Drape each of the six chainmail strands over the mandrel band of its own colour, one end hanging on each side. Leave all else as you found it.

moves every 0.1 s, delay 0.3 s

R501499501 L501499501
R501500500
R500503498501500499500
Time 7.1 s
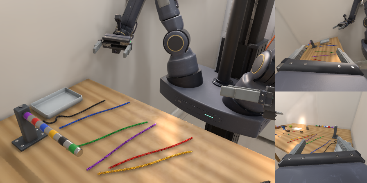C532 R474587459480507402402493519110e517511519 L552572367412507547545544578110e631514389

R500507495503499496500
R499511491506499494500
R499515487509499492500
R499519484511499490500
R498522483513500488500
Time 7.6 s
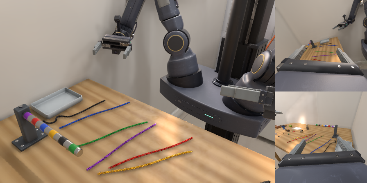C532 R474589458481511402402496519110e516511519 L552571367412507547545544578110e631514389

R497525482515501487500
R496526481516503488500e498498493
R496524482517505489500e499498492
R495522483518508490500e501498493
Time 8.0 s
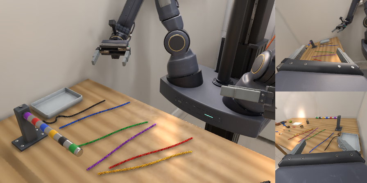C532 R473596452484526405402506518110e516511519 L552571367412507547545544578110e631514389

R492520484518510491500e501498494
R491515485517512494500e501499493
R489510486516514497500e502498494
R489504487514516499500e503498494
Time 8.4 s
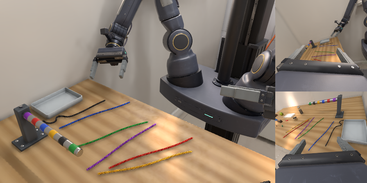C532 R470608443484553417406518529110e515511515 L552571367412507547545544578110e631514389

R488498488511517501500e502498494
R488492489508517503500e502498494
R489488490506517504500e503498494
R491485490504517505500e503498494
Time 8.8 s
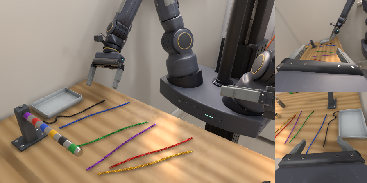C532 R466611437472570435415513551110e516510512 L552572367412507547545544578110e631514389

R493483491502515506500e503498495
R493482493500513506500
R495482494499511506500
R497485495498509505500
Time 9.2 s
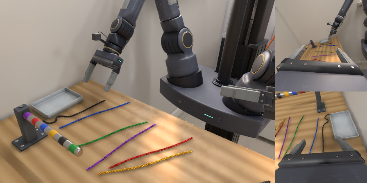C532 R462608433456573448428505569110e516509511 L552572367412507547545544578110e631514389

R499488496498507504500
R499493499499504502500
R500496500
hold
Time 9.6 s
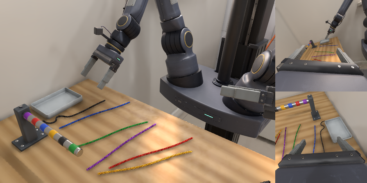C532 R459600429441568456441500581110e517509509 L552571367412507547545544578110e631514389

hold
hold
hold
hold
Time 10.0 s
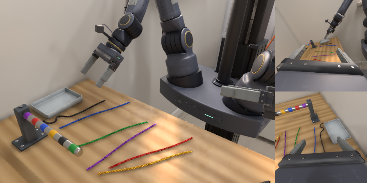C532 R459599429439567457442500582110e517509509 L552571367412507547545544578110e631514389

R501499502
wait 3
R494506496500504501460
R488513491499508502460
R483518487499511502460e480505462 L500500500
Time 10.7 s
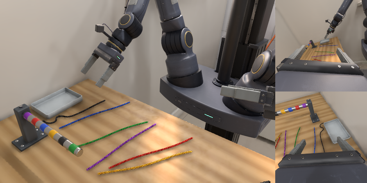C532 R459599429439567457442500582110e518509510 L552571367412507547545544578110e631514389

R482517487499512503500
R482517486499512503500
R482518487499511503460
R482518487498511503460
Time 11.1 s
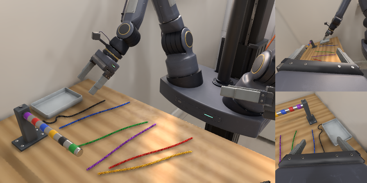C532 R453605425432565466454499589095e510511496 L552572367412507547545544578110e631514389

R482518487498512503460
R482519487499511503469
R483520489499510502500
R483521492499509502500
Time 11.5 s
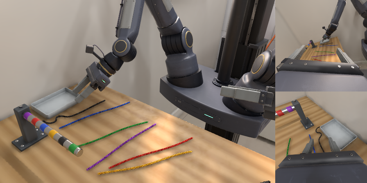C532 R445613419425562476470500595037e503516481 L552572367412507547545544578110e631514389

R484520495499507502500
R487517497500504501500
R491512499500502501500
R496506500
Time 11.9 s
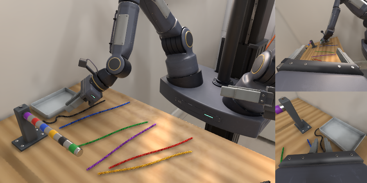C532 R438622415421559486482500598020e497524469 L552572367412507547545544578110e631514389

hold
hold
hold
hold
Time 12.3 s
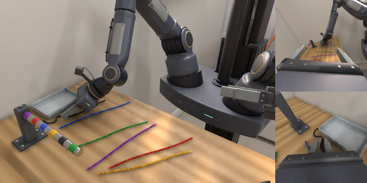C532 R436625414420559487484500599020e495527465 L552572367412507547545544578110e631514389

R500501501
R500502501
R500503501
R501503501
R501503501
R500503501
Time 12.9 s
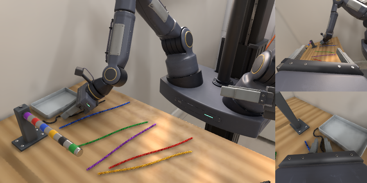C532 R436626414420559487484500599020e495528465 L552572367412507547545544578110e631514389

R500504501
R500499501
hold
hold
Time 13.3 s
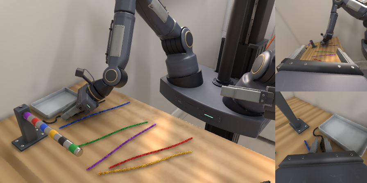C532 R436627414420558487484500599020e494528465 L552572367412507547545544578110e631514389

hold
hold
hold
R500500501500500500480
hold
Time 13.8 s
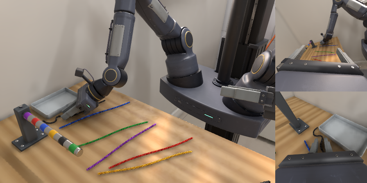C532 R436627414420559487484500599021e495528465 L552572367412507547545544578110e631514389

hold
hold
hold
hold
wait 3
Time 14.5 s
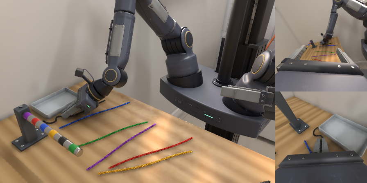C532 R436627414420559487484500599005e495528465 L552572367412507547545544578110e631514389

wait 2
R500499501 L500498501
R500495501e500496499 L500494501e500495499
R500488501e500489499 L500488501e500489499
R501481500e500482499 L501482501e499482499
R501476500e500478501 L501477501e500479501
R501473500e501477502 L500473501e501478502
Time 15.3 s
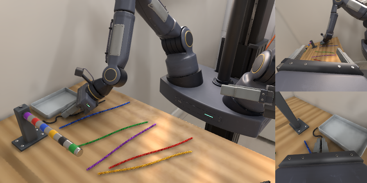C532 R435625414420559487484500599005e495526465 L552569367412507547545544578110e631512389

R500473501e501476502 L500473501e501478502
R500476501e500478500 L501476502e500478500
R500478501e500479499 L501478501e499478499
R500477501e500478499 L500478501e499478499
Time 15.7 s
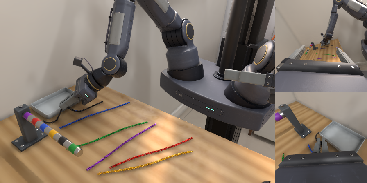C532 R436615414420559487484500599005e495519466 L552560367412507547545544578110e631505390

R500478501e500479499 L500478501e499479499
R500478501e499479500 L500478501e500479499
R501478501e499479499 L501478501e500479499
R501477501e500478500 L501477501e500478499
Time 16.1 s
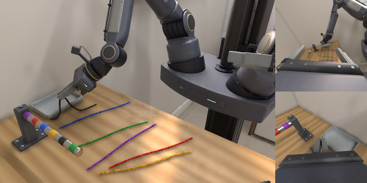C532 R436605414420559487484500599005e495507466 L552550367412507547545544578110e631493390

R501477501e500478499 L501477502e500478499
R500477501e499478499 L500477501e500478499
R500478501e499479499 L500478501e499478498
R500480501e498480498 L500480501e499479497
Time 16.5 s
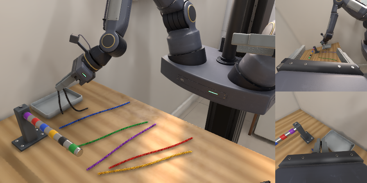C532 R436597414420559487484500599005e495500466 L552542367412507547545544578110e631487390

R500485501e497483496 L501485502e498481495
R500491501e498490496 L501492501e499489496
L500497501
hold
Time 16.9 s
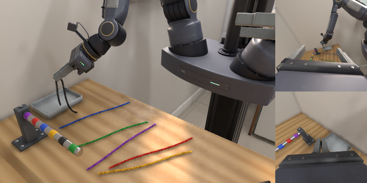C532 R436588414420559487484500599005e495489465 L552533367412507547545544578110e631475390

R501499501
hold
hold
hold
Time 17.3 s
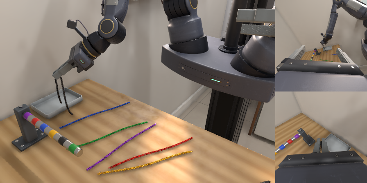C532 R435588414420559487484500599005e494489465 L552533367412507547545544578110e631474389

R505495491500496500500
R510490479499492500500
R515485467499488501500
R518484461499485501500
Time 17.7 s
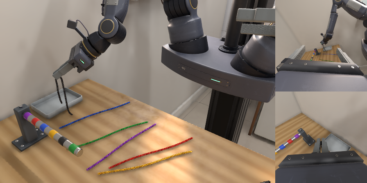C532 R436587413420559486482500598005e495489465 L552532367412507547545544578110e631474389

R520482457499483501500
R521481456499482501500
R522482456499482501500
R521482457500482501500
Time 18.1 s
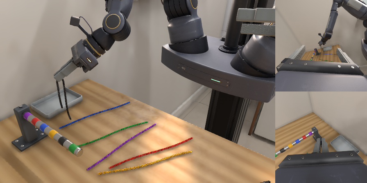C532 R443581397424558470463500593005e497487464 L552532367412507547545544578110e631474389

R522482455500481501500
R522482457499482501500
R521482459499483500500
R520483462499485500500
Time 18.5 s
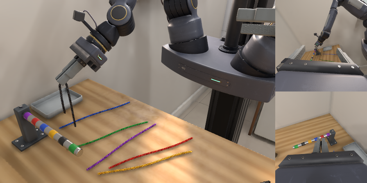C532 R452574378434557451440500580005e500486463 L552532367412507547545544578110e631474389

R516487471499488501500
R511491480499491501500
R505494490
hold
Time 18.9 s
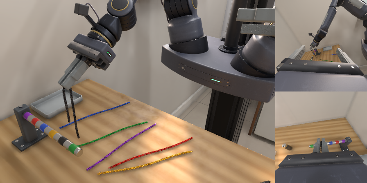C532 R460568363445556438425500566005e501486460 L552532367412507547545544578110e631474389

hold
hold
hold
hold
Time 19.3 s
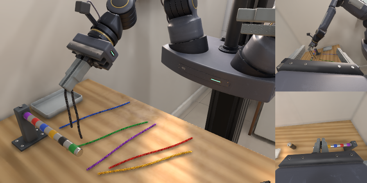C532 R461567360448555435422500563005e502486460 L552532367412507547545544578110e631474389

hold
R500499502
hold
hold
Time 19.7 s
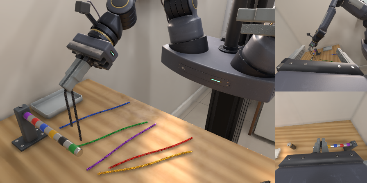C532 R461567360448555435422500563005e502486460 L552532367412507547545544578110e631474389

hold
hold
hold
hold
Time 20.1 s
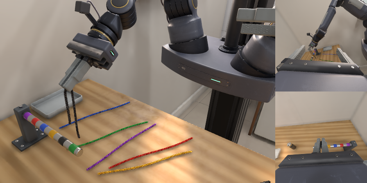C532 R461567360448555435422500563005e502486460 L552532367412507547545544578110e631474389

hold
hold
hold
hold
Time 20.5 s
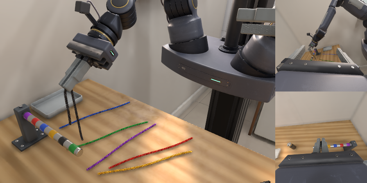C532 R461567360448555435422500563005e502486460 L552532367412507547545544578110e631474389

hold
hold
hold
hold
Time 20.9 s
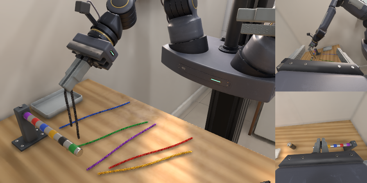C532 R461567360448555435422500563005e502486460 L552532367412507547545544578110e631474389

hold
hold
hold
R494499494
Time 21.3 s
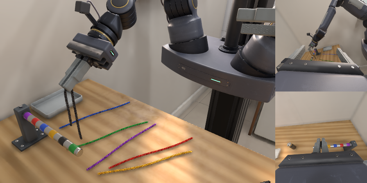C532 R461567360448555435422500563005e502486460 L552532367412507547545544578110e631474389

R488499486
R483500480499500501500
R481502478498499501500e498515481
R482509481e495518481
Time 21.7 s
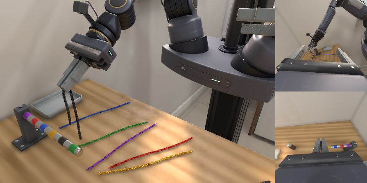C532 R459566358447555435422500563005e501487459 L552532367412507547545544578110e631474389

R487517485499500501500e492521482
R493526492e489522487
R498530498499500500500e487521491
R501532503
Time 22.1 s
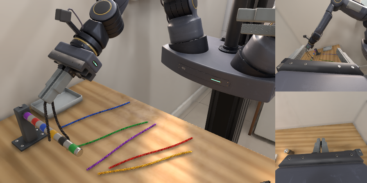C532 R452569349448554434422500562005e501492452 L552532367412507547545544578110e631474389

R501531504
R502528503
R502524503
R502519503
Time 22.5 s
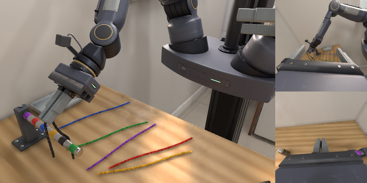C532 R451582348447553434422500563005e495501448 L552532367412507547545544578110e631474389

R501514502
hold
R500502501
hold
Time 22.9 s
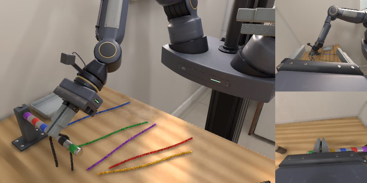C532 R452592349447553434422500563005e491508446 L552532367412507547545544578110e631474389

hold
hold
hold
hold
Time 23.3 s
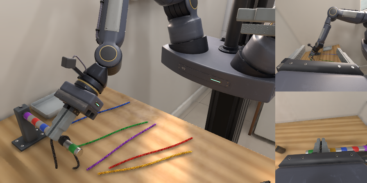C532 R452593349447553434422500563005e490509446 L552532367412507547545544578110e631474389

hold
hold
hold
R500499502500500500528
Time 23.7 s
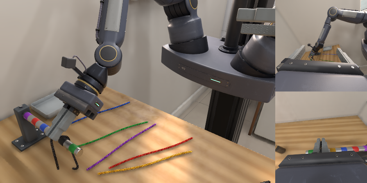C532 R452593349447553434422500563005e490509446 L552532367412507547545544578110e631474389

hold
hold
R500499501
hold
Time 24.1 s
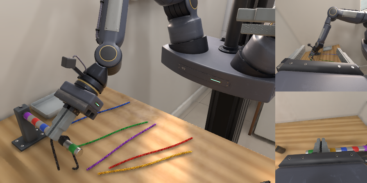C532 R452593349447553434422500563005e490509446 L552532367412507547545544578110e631474389

hold
hold
hold
hold
